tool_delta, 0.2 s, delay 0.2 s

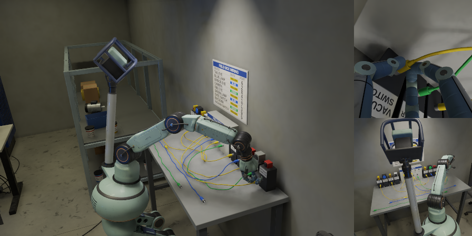R 329 877 1289, 26 96 11, -61 7 79, 6, tips 0 -22 145, 2 3 144, -7 1 147. Base. Camera 937, -3 37 93, 100 7 0

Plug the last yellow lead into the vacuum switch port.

R496499500500500500512t500519491i478486481m531485474 B500500500
